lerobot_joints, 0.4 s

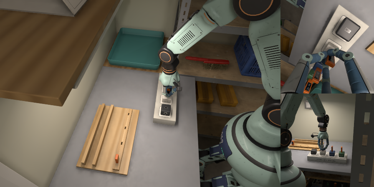R joints 25 24 118 -1 39 -25, 340 -181 902, -14 -1 -99, 99 2 -14, 3, tips 0 -7 144, 12 1 144, -10 0 144. Torso joints 278. Base. Camera 398 439 1597, 9 -64 -76, -99 -17 2
{"j1.pos": 24.5, "j2.pos": 23.9, "j3.pos": 117.6, "j4.pos": -0.9, "j5.pos": 38.5, "j6.pos": -24.9, "grip.pos": 2, "thumb_x.pos": 0.0, "thumb_y.pos": -6.6, "thumb_z.pos": 144.4, "index_x.pos": 11.6, "index_y.pos": 1.3, "index_z.pos": 144.1, "middle_x.pos": -9.9, "middle_y.pos": -0.1, "middle_z.pos": 144.2, "t1.pos": 278.0, "forward.pos": 0.0, "left.pos": 0.0, "turn_left.pos": 0.0}

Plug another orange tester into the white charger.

{"j1.pos": 24.6, "j2.pos": 21.3, "j3.pos": 117.1, "j4.pos": -0.9, "j5.pos": 41.4, "j6.pos": -25.1, "grip.pos": 16, "thumb_x.pos": 0.0, "thumb_y.pos": -20.8, "thumb_z.pos": 145.0, "index_x.pos": 22.3, "index_y.pos": 8.7, "index_z.pos": 144.8, "middle_x.pos": -19.5, "middle_y.pos": 7.8, "middle_z.pos": 144.9, "t1.pos": 278.1, "forward.pos": -0.1, "left.pos": -0.1, "turn_left.pos": 0.0}
